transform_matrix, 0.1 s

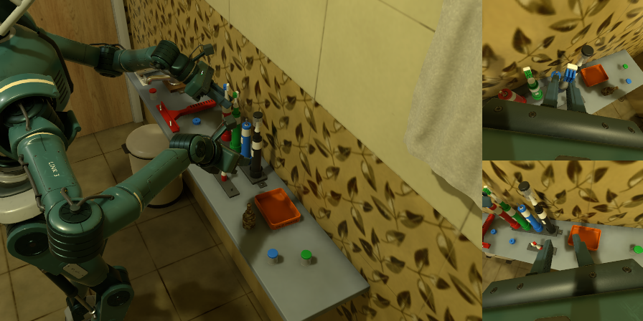R 461 -335 227, 72 27 -64, 35 -94 -1, 36. L 538 -129 242, 63 -44 -64, -58 -82 0, 15. Camera 48 -1097 1003, 36 65 -67, 88 -48 0
right matrix: 0.602 0.351 0.718 0.461 0.220 -0.936 0.273 -0.335 0.768 -0.007 -0.641 0.227; gripper: 0.036
left matrix: 0.523 -0.576 0.628 0.538 -0.373 -0.817 -0.439 -0.129 0.766 -0.005 -0.642 0.242; gripper: 0.015

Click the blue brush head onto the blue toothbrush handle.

right matrix: 0.602 0.351 0.718 0.461 0.220 -0.936 0.274 -0.335 0.768 -0.007 -0.640 0.227
left matrix: 0.576 -0.442 0.688 0.558 -0.287 -0.897 -0.336 -0.134 0.766 -0.004 -0.643 0.234; gripper: 0.000
